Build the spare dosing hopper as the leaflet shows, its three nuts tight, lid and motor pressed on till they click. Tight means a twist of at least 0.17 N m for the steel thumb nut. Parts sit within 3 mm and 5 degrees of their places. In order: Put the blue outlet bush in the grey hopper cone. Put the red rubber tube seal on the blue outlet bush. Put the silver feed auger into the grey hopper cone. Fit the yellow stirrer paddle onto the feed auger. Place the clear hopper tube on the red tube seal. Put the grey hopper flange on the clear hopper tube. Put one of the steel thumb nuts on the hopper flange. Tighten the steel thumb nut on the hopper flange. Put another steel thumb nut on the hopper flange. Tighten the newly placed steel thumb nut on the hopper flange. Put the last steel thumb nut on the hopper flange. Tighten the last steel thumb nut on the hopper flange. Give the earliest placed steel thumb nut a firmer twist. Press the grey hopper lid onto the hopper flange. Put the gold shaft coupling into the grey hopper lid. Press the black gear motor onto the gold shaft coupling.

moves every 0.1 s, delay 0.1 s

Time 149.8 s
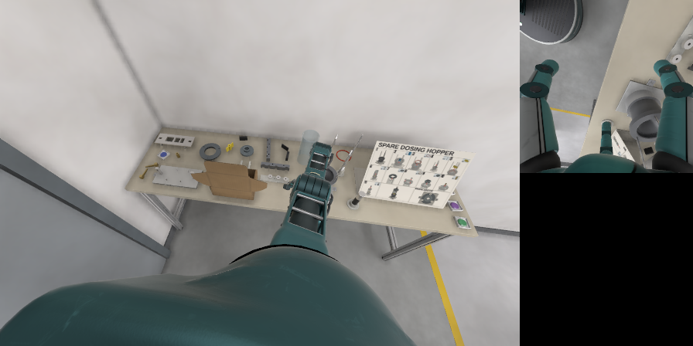C555 R547694348500600500536500593148t500416653i573542653m427542653e530611308 E521555

hold
R504495504501500500500
R511488510504499499500
R518479518506499499500
R521472525508498499500
R521464531509497498500
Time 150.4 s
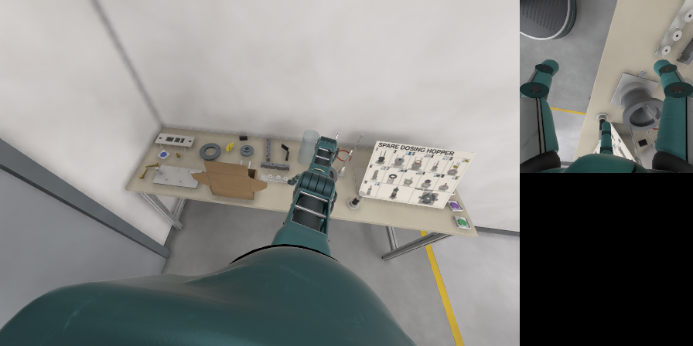C555 R552687354501600506535494593148t500416653i573542653m427542653e532609309 E521555

R516462532509497497500
R510460534509498497500
R505460534510499497500
R504459534510500497500
R505459533511501497500
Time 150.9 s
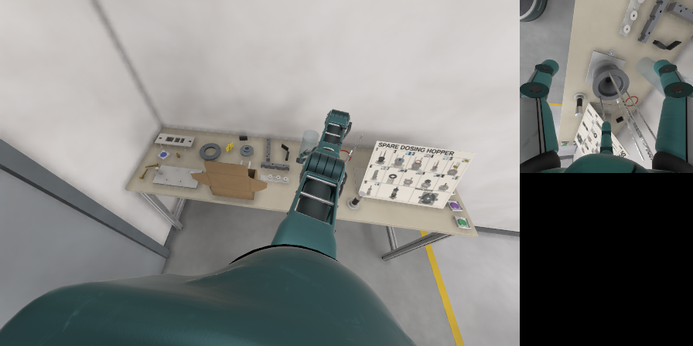C555 R558667372505597524531476592148t500416653i573542653m427542653e535597314 E521555

R508458533512502496500
R509459531513504496500
R506460530515504495500
R500462530517503494500
R494467528517501493500
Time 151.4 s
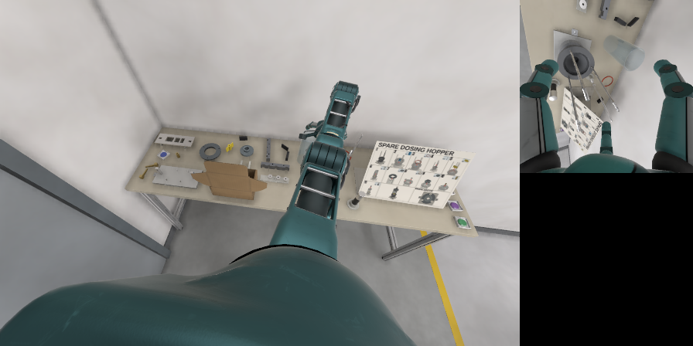C555 R562645389514588545533453582148t500416653i573542653m427542653e535591317 E521555

R491470525517499493500
R493473521517498493500
R499475516516499492500
R502479511514499493500
R501485507510499495500
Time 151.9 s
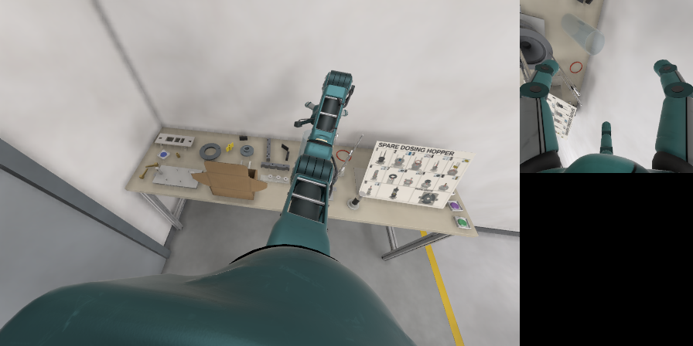C555 R560629401524568569524427564148t500416653i573542653m427542653e530600315 E521555

R500491504506499497500
R500497501503500498500
hold
R500500500
hold
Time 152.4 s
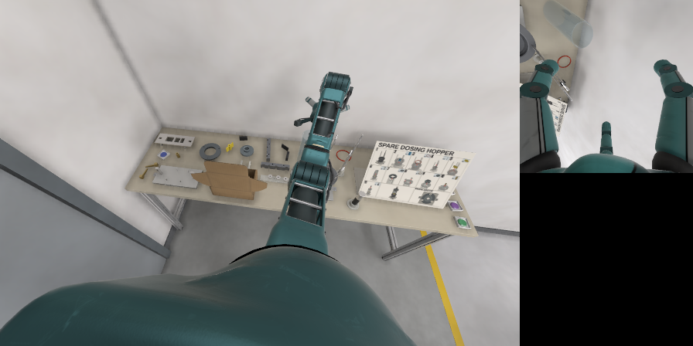C555 R560626403526561574520421558148t500416653i573542653m427542653e529604313 E521555

R493502501501501502500
R481506502502502504500
R466508502504504506500
R454509502505506508500
R447510500504507510500
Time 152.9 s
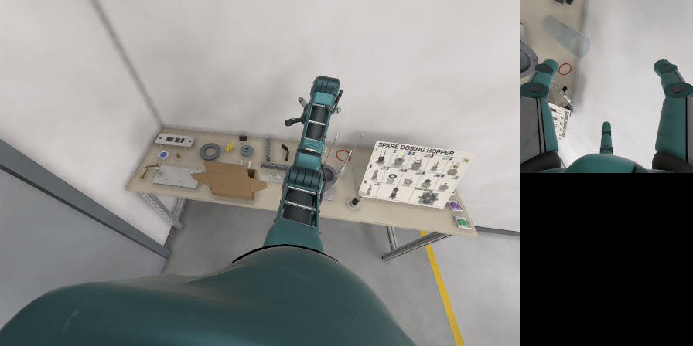C555 R550628404526560576528420554148t500416653i573542653m427542653e525607313 E521555

R445510498504507511500
R446508496503506511500
R446507494502506511500
R446505493502506511500
R446504491501505511500
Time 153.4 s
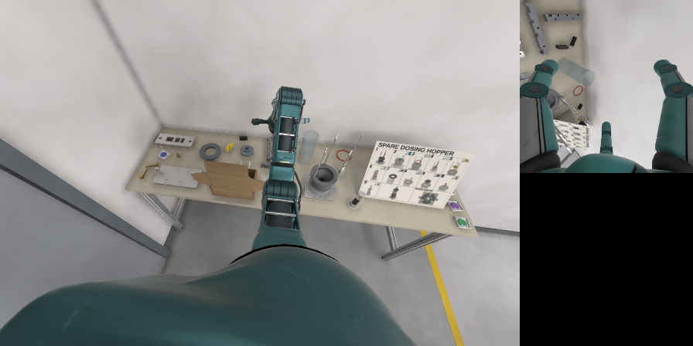C555 R521632402523561576550425544148t500416653i573542653m427542653e512616309 E521555

R446502489500505511500
R446501488499505511500
R447501487498504511500
R447500486498504511500
R448498484497504510500
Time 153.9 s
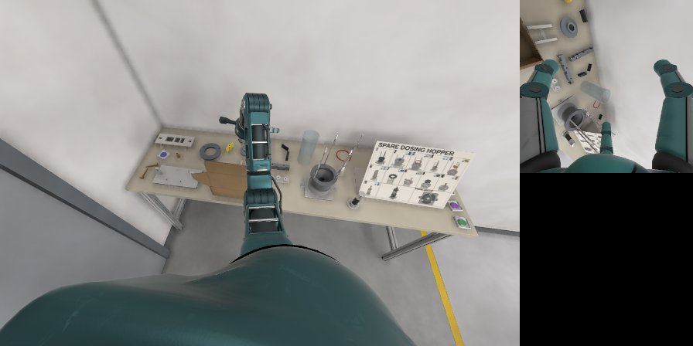C555 R492633395518566573567437540148t500416653i573542653m427542653e500620306 E521555

R448497483496504510500
R448496482495503510500
R449495481495503510500
R451494480495502510500
R453494481494502509500
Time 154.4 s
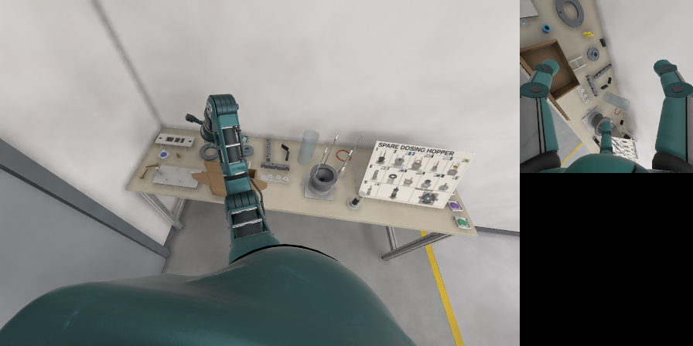C555 R464632386510574567580454539148t500416653i573542653m427542653e488621303 E521555

R460495483495502508500
R469496487496502506500
R482498492
R493499497499500502500
hold
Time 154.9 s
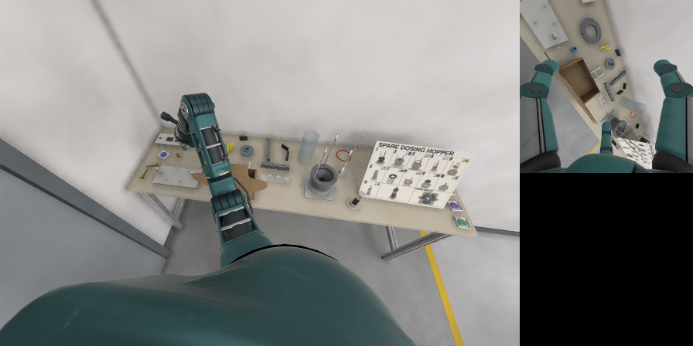C555 R448630379505579561585465539148t500416653i573542653m427542653e480619302 E521555

hold
R501500500500499499500
R498500499502496498500t500506500i495497500m505497500
R494501498505493497500t500512500i490494500m510494500
R491502497507489495500t500511500i490494500m510494500
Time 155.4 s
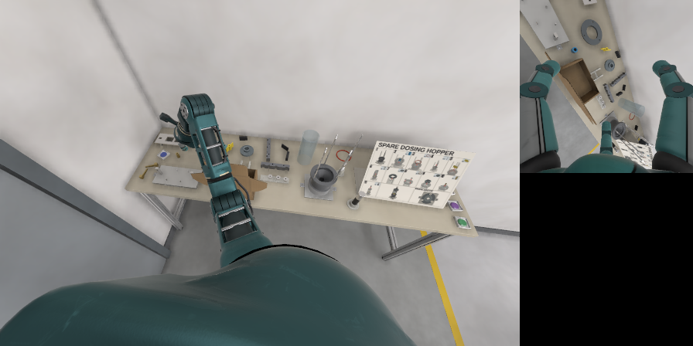C555 R447630378503578563583464542144t500420653i569540653m431540653e480619302 E521555

R490501497509487494500t500508500i491495500m509495500
R489502496509486493500t500506500i491495500m509495500
R489502495510485493500t500505500i491495500m509495500
R489501495510485493500t500506500i491495500m509495500
R489502495509485493500t500507500i491495500m509495500
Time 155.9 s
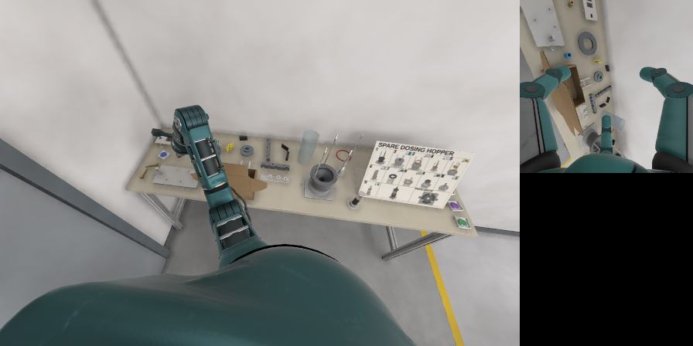C555 R442631377494567574566447553111t500433653i554531653m446531653e478624297 E521555

R489501495509485492500t500508500i490494500m510494500
R489501495509485492500t500508500i490494500m510494500
R489501495509485492500t500508500i490494500m510494500
R489501495509485492500t500508500i490494500m510494500
R489501495509485493500t500508500i489494500m511494500
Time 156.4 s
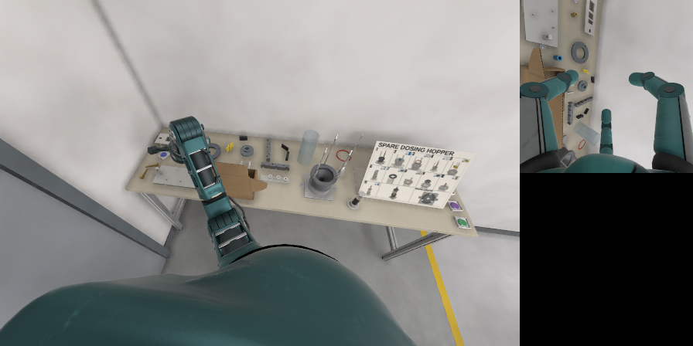C555 R435631374481555581542430558080t500446653i539523653m461523653e478627292 E521555

R489500495508485492500t500510500i494497500m506497500
R488500495508485492500t500512500i495497500m505497500
R488500495508485492500t500512500i497498500m503498500
R488500496508485491500t500504499i493496498m507496498
R488499496507485491500t500513496i481489493m519489493
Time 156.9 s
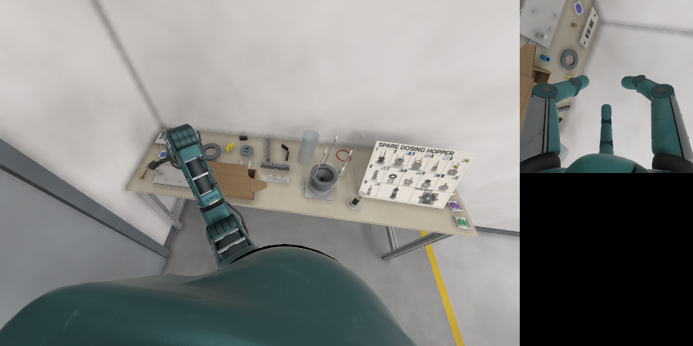C555 R428631372465547581514417554054t500462653i530517653m470517653e477630289 E521555

R488500496507485491500t500502500i499499500m501499500
R488500496507484491500t500511498i492495497m508495497
R488500496507484491500t500498502i510506503m490506503
R488499496507485491500i508504502m492504502
R489500495506485491500
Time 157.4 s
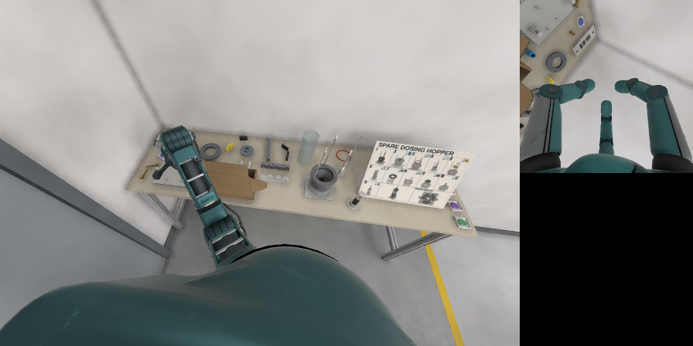C555 R421631369450543575486410542040t500470652i523513651m477513651e476629288 E521555

R489500495506485491500t500498500
R489500494506484491500
R490500494506484491500
R491501493506485491500
R491501492506485491500
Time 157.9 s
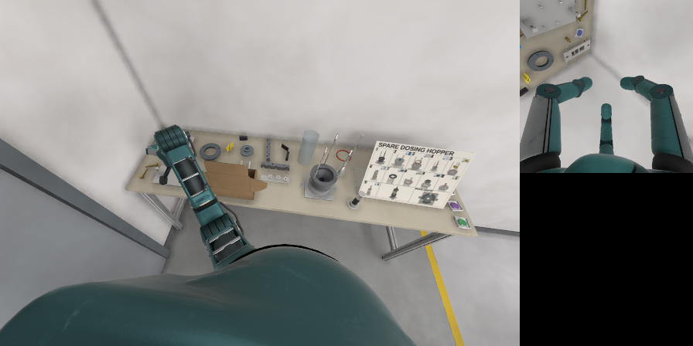C555 R415631366437545564461411524050t500467652i529517652m471517652e474628289 E521555

R492501490506484491500
R494501490506484491500
R495502489506485491500
R495503488506485491500
R496504487506485491500
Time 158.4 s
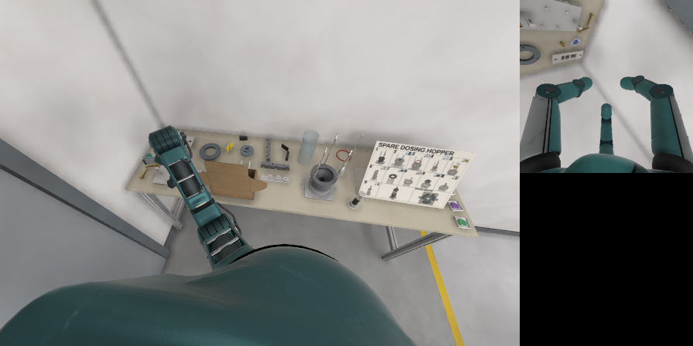C555 R412632360429550550443418501050t500467652i529517652m471517652e472628288 E521555

R497504488506486492500
R498504490505488494500
R500503492503492496500
R501502496502496498500
hold
